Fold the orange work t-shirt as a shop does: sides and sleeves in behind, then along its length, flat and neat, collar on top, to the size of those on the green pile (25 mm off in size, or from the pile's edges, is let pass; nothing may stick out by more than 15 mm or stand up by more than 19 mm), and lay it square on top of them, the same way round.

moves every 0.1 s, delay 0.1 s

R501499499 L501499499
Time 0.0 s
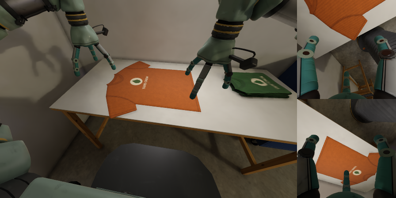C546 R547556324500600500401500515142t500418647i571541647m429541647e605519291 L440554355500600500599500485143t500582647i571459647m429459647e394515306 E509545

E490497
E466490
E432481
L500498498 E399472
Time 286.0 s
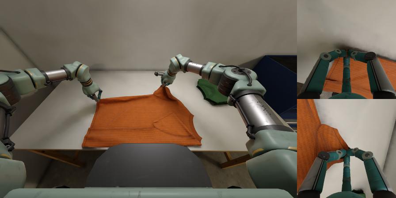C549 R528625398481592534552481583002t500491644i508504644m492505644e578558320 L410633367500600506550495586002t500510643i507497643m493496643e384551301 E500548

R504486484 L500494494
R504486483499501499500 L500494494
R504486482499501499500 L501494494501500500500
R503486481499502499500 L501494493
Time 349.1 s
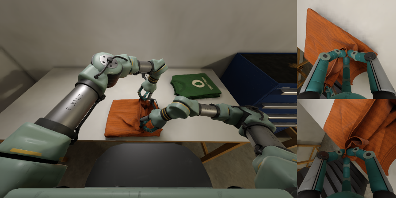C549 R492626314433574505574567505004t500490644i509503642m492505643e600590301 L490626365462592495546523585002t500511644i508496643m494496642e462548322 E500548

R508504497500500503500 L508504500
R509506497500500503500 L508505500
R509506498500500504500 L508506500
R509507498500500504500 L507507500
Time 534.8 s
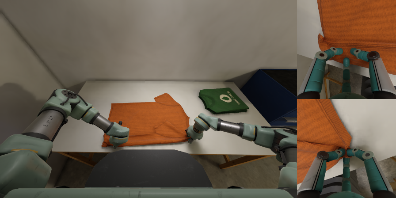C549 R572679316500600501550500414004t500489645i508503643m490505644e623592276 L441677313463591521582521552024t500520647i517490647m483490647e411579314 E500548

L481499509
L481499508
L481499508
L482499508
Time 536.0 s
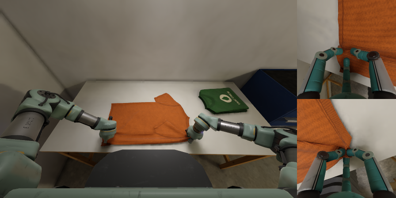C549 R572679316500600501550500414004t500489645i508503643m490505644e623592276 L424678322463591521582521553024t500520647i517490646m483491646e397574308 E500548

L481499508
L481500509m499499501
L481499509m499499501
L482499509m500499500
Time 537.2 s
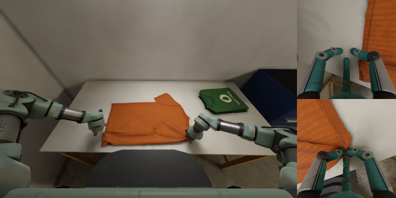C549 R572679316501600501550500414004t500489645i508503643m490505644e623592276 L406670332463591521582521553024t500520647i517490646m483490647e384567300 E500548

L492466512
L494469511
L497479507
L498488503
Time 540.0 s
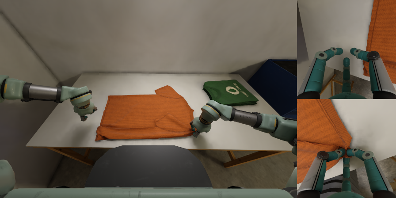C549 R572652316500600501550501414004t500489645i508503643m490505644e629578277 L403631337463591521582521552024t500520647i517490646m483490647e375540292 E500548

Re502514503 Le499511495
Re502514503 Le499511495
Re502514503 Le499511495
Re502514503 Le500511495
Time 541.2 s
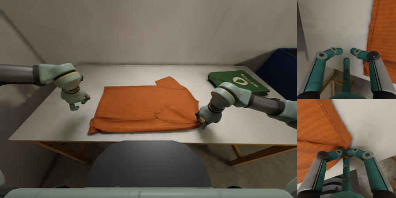C549 R572627316501600501550500414004t500489645i508503643m490505644e631567278 L403606337463591521582521552024t500520647i517490646m483490647e373526285 E500548

Re499505502 Le501505500
hold
hold
hold
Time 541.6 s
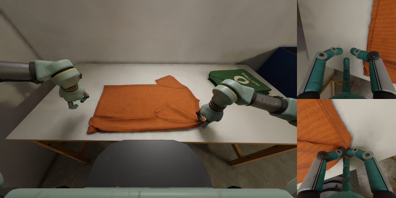C549 R572624316501600501550500414004t500489645i508503643m490505644e631565278 L403603337463591521582521552024t500520647i517490646m483490647e373524284 E500548

hold
hold
R501500496 L501500497 B502500501
R502500492500501500500 L502500494 B506500502
R502500488 L503500492 B509500504
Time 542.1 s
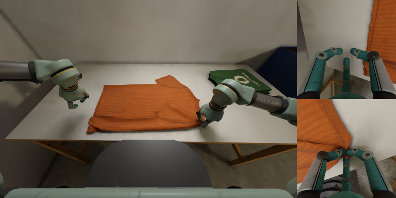C548 R572624316501600501550500414004t500489645i508503643m490505644e631565279 L403603337463591521582521553024t500520647i517490646m483490647e373524284 E500548

R503500487 L503500492500501500500 B510500504
R502500487 L503499493 B508500503
R502499490500501500500 L502499493 B505500502
hold
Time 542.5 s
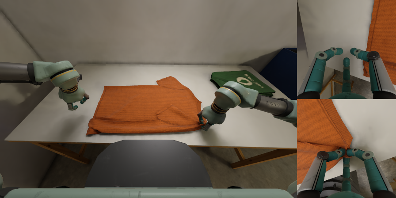C549 R573624312501600500550500413004t500489645i508503643m490505644e633565275 L404603334463591521583521552024t500520647i517490646m483490647e373524283 E500548

hold
R500499498
L500499500
hold
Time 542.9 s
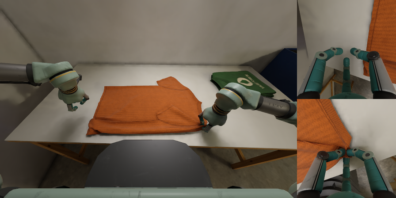C548 R573624311501600501549500413004t500489645i508503643m490505644e633565275 L405603334463591521583521552024t500520647i517490646m483490647e373524283 E500548

hold
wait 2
R500500499
R500501499t500517490i481490487m521489485
Rt500512494i487494492m515492491
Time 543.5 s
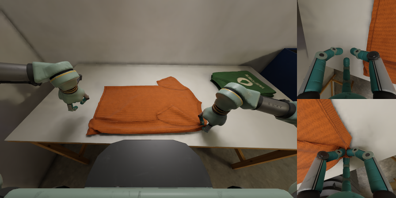C549 R573624311501600501549500413004t500489645i508503643m490505644e633565275 L405603334463591521583521552024t500520647i517490646m483490647e373524283 E500548

R500501499t500510495i489495494m513493493
R501501498t500506497i493497497m509495496
R501501497t500499500i502502501m500501500
R502500497t500493501i508505503m494504502
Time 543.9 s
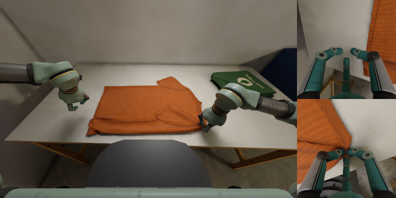C549 R573625311501600501549500413005t500488645i508504644m490505644e633565275 L405603334463591521583521552024t500520647i517490646m483490647e373524283 E500548

R502500497t500493501i508506503m493504502
R502499497t500491501i509506502m491505501
R501499497500499501500i505504501m494503501
R501499497i504502500m496502500
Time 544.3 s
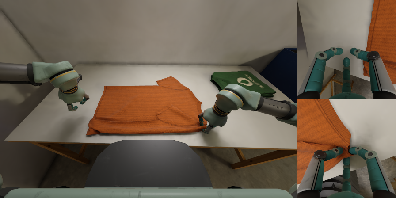C549 R574625310501600500549500413022t500481646i516509647m484510646e633565274 L405603334463591521583521552024t500520647i517490646m483490647e373524283 E500548

R501499497t500496500i504502500m496502500
R501499497500500500500
R501499497t500496500i503502500m497502500
R502499497i503502500m497501500
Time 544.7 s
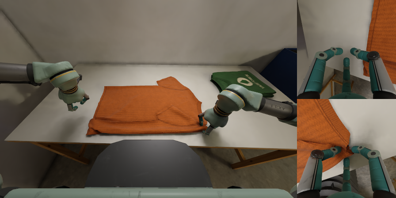C549 R574625310500600500550501413033t500475646i521512647m479512646e634565273 L405603334463591521583521552024t500520647i517490646m483490647e373524283 E500548

R502499496t500496500i504502500m496502500
hold
R501498497i502501500m498501500
R501497498
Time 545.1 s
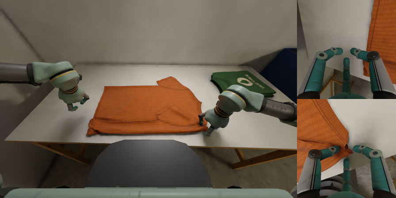C549 R574625309500600500549500413041t500471646i525514647m475514646e634565272 L405603334463591521583521552024t500520647i517490646m483490647e373524283 E500548

R501494498
R500488499
R500480499
R499470502
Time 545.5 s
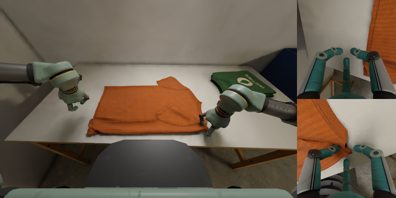C549 R575624309500600500549500413043t500471646i526515647m474515646e635564272 L405603334463591521583521552024t500520647i517490646m483490647e373524283 E500548

R500464503
R499471503
R500483502
R500493500
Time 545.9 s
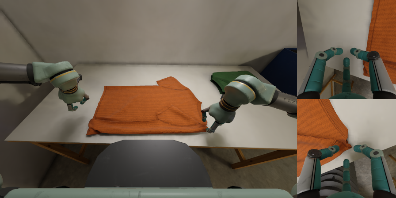C549 R575614310500600501549501413043t500471646i526515647m474515646e635560273 L405603334463591521583521552024t500520647i517490646m483490647e373524283 E500548

hold
hold
hold
R497494507502500501500 L501498504500497498500t500501500i501499500m499499500
R493489516505501502500 L501498510499494495500i502499500e501507505
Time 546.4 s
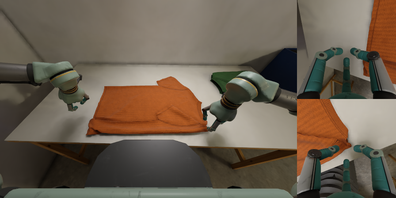C549 R575613310500600500549500413043t500471646i526515647m474515646e635559273 L405603334463591521583521552024t500520647i517490646m483490647e373524283 E500548

R490484524507501504500 L502499516498492493500
R488482528508501504500 L502499518498491492500t500502500i502499500m498499500
R488480531508501504500 L502499519498491492500m499499500
R487480533508500504500 L503499520498491493500t500502500m498499500
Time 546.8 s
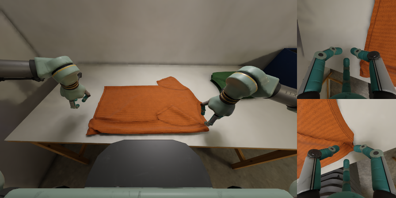C549 R572609316497600506548507413043t500471646i526515647m474515646e633559276 L405603338468593517580517558027t500521647i519489646m482489647e373526285 E500548

R486481535508501504500 L503499521498492493500
R485483537508500504500 L504499522498491493500t500501500i501499500
R484485540508501504500 L504499523499491492500
R483488542508501504500 L504500523499491492500t500501500i502499500m499499500
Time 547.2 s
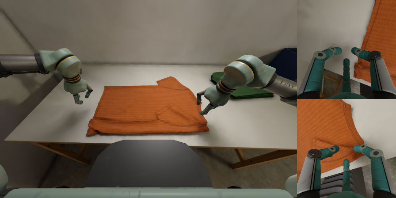C549 R568603328492599515547517414043t500471646i526515647m474515646e630558282 L407603345474596512575513565030t500523647i520489647m480488647e375527288 E500548

R482493543508501504500 L504500524499491492500t500501500
R481497544508501504500 L503500524498491493500t500502500m498499500
R481499546508501504500 L504500524498491493500
R480500548508500504500 L504500524498491493500i501499500
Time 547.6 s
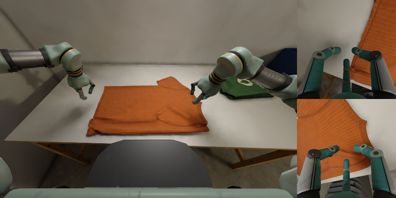C549 R562600343488596524546526415043t500471646i526515647m474515646e625559289 L408604353482598507568507572033t500524647i521488647m479488647e378529293 E500548

R479500549508500504500 L504501524499491492500t500501500
R478500550508501504500 L504501524499491492500
R478500550508501504500 L504501524499491492500
R478501550508501504500 L505501524499492493500
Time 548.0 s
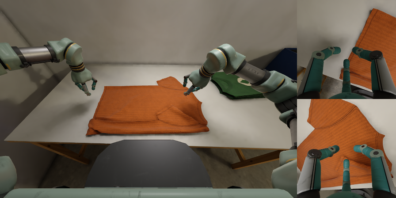C549 R555600359484594531544535417043t500471646i526515647m474515646e617561297 L410605361490599503561504579036t500526647i522487647m478487647e382532297 E500548

R479502550509501504500 L504503523498491493500
R480502549509501505500 L505504523498492493500
R481502548509501504500 L504507522499494495500
R482502547508501504500 L505508521
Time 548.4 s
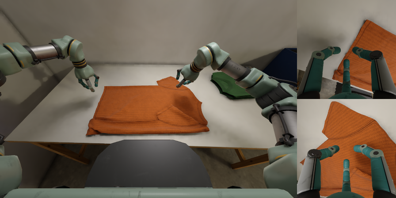C549 R548601377480590540541545420043t500471646i526515647m474515646e608564304 L411606369498600500553501585036t500526647i522487647m478487647e388535303 E500548

R483503545508501504500 L505510520
R485504542508501504500 L505511519
R487507540 L505512518
R488511538504500502500 L505513517
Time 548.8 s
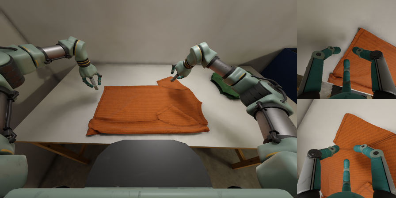C549 R542602392476585547538553424043t500471646i526515647m474515646e599567310 L413609376500600500551500586036t500526647i522487647m478487647e394539308 E500548

R489515536 L504514516
R490520534 L504514516
R491522531 L504513515
R492524529 L504512513
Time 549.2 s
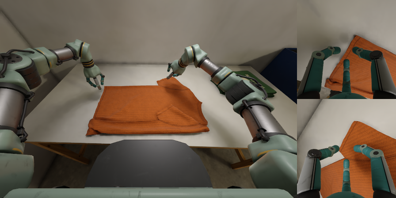C549 R538607405475583550537556426043t500471646i526515647m474515646e588569315 L414614382500600500551500586036t500526647i522487647m478487647e401543313 E500548

R493523526 L504511511
R494521523 L504510509
R496514515 L503507506
hold
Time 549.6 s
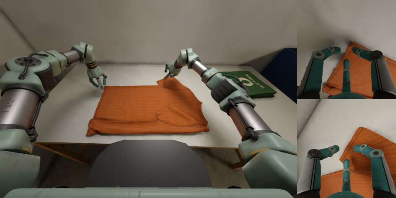C549 R535615415475583550537556426043t500471646i526515647m474515646e576571319 L415618387500600500551500586036t500526647i522487647m478487647e408547316 E500548

R500501501
hold
hold
hold
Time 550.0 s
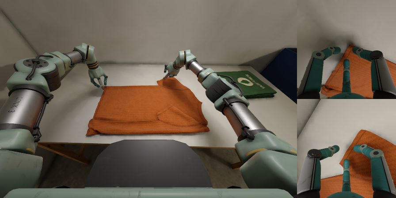C549 R535617417475583550537556426043t500471646i526515647m474515646e572571320 L416620388500600500551500586036t500526647i522487647m478487647e410549317 E500548

hold
hold
R501498496 L501498496
L501498495
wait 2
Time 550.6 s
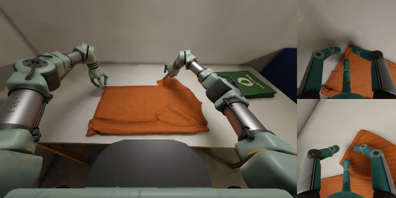C549 R535617417475583550537556426043t500471646i526515647m474515646e573571320 L416620388500600500551500586036t500526647i522487647m478487647e409549317 E500548

hold
R503500500 L502500496t500502500i502499500m498499500
R506502502 L504503495
R507504505 L505505494t500501500
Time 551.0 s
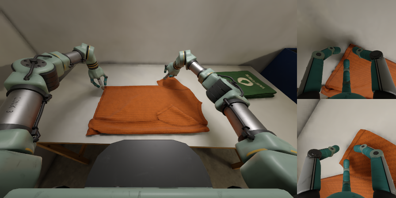C549 R535618417475583550537556426043t500471646i526515647m474515646e573571320 L416620387500600500551500586037t500526647i522487647m478487647e409548317 E500548

R507505505 L505507494
R506507504 L504508495
R505509502 L503509495
R503510500 L501509496
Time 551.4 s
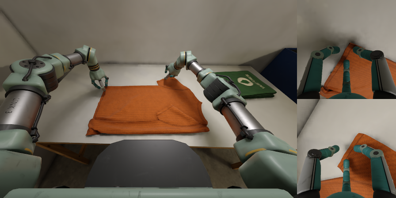C549 R537620419475583550537556426043t500471646i526515647m474515646e570571320 L417622386500600500551500586040t500528647i524486647m476486647e408549316 E500548

R501510498 L501509497
R501510497 L501508498
R501509497 L501507498
hold
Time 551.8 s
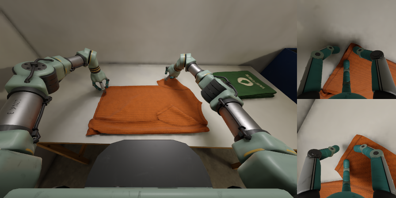C549 R538624420475583550537556426043t500471646i526515647m474515646e568572321 L417626386500600500551500586040t500527647i524486647m476486647e408551317 E500548

R501503497
hold
Ri500502501m500503501
Ri500503501 Lt500501500
hold
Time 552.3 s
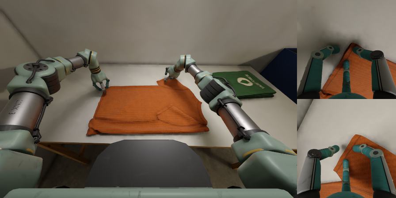C549 R538625420475583550537556426042t500471646i525513646m474513646e567572321 L417626387500600501551499586039t500527646i524486647m477486646e408552317 E500548

Rt500501500i499502501m502502501 Lt500499500i499501500m500501501
Rt500503499i496499499m504500499 Lt500497499i496503498m503502499
R500503498t500502500i498501500m502501500 L500503498t500493498i491505497m508505497
Rt500503499i496499499m504500499 Lt500489496i486508494m513508494
R500502497t500501501i501502501m500502501 Lt500489496i487508494m513508494
Rt500502500i497500500m503500500 Lt500493498i492505497m508505497
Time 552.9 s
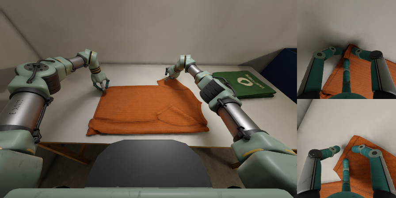C549 R538625420475583550537556426035t500473646i522511645m477511645e567572321 L417626386500600500551499586024t500521644i516491644m483490643e408552317 E500548

Rt500500501i502503502m499503502 Lt500499501i499500501m501501501
Lt500502502i503498503m497498503
Ri503504502m498504502 Lt500503502i504497503m496497503
Rt500501500i501503501m499503501 Lt500503502
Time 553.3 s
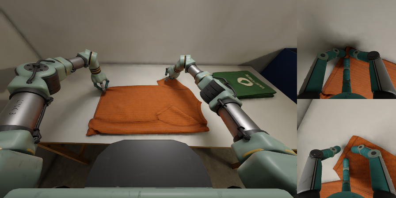C549 R538625420475583550537556426033t500474647i521510646m479510645e567573321 L417627386500600500551500586011t500515643i511494642m489494642e408552317 E500548

Lt500503502i504498502m496498502
Rt500502500i500502501m500502501 L501501498t500505503i504498502m495497503
R501502497t500503499i497500500m503500500 Lt500506503i505497502m494497503
R501502496t500502500i499501501m501501501 L502501498t500505502i502499501m495497502
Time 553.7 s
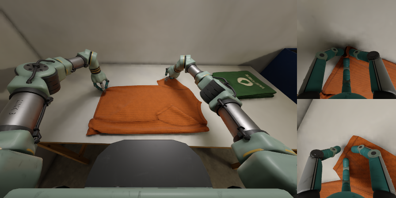C549 R538625420475583550537556426032t500475647i521510646m479510646e567573321 L417627386500600501551499586017t500516644i515491645m486492644e408552317 E500548

Rt500504499i496500499m503500499 Lt500505503i502499501m495498503
Rt500501500i500502501m500502501 Lt500505503m495498503
R501502497t500503499i496500499m504500499 L502502498t500505503m495498504
Rt500499501i501503502m500503502 Lt500506502m495497503
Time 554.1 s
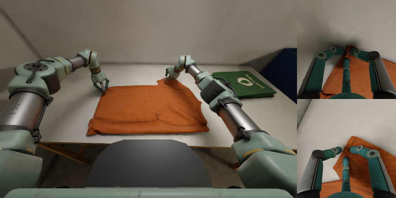C549 R538625420475583550537556426026t500478646i518509645m481509645e568573321 L418626386500600501551499586022t500518645i518490646m484491645e408552317 E500548

Rt500502500i497500500m502501500 Lt500501501i498501500m499500501
R501501497t500500501i501502502m500502502 Lt500496498i494504497m504502498
Rt500503499i497500500m503500500 L502503498t500492497i490506495m508505496
Rt500501500i500502501m500502501 Lt500491496i489506494m509506495
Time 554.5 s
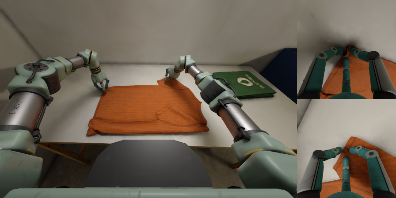C549 R538625420475583550537556426023t500479646i517508646m482508645e568573321 L418626386500600501551499586018t500517645i515492645m486491645e408552317 E500548

R502502497t500503499i497500499m503501499 Lt500494498i493504497
Rt500501500i500502501m501502501 L501501497t500495499i494503498m505504498
R501502496t500502500i497500500m503501500 Lt500495499i494503498m507504497
R501501496t500506498i492497497m508498497
